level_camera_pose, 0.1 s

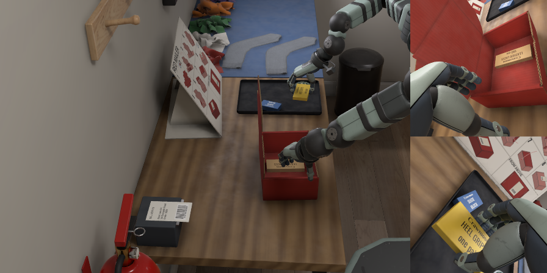R 288 1029 1756, 0 100 0, -97 0 23, 45, tips 13 11 104, 18 68 105, 3 68 105, -11 67 102. L 206 955 1220, 11 98 15, 55 7 -83, 69, tips 12 2 105, 17 -80 106, 3 -80 105, -10 -81 102. Base. Camera 1105, -3 57 82, 100 5 0
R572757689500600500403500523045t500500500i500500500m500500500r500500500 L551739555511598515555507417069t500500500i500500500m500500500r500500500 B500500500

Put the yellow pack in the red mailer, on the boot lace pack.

R570755685500600500400500508030t500514498i500491499m500497499r500498499 L552739555511598515555507417070t500501500r500501500
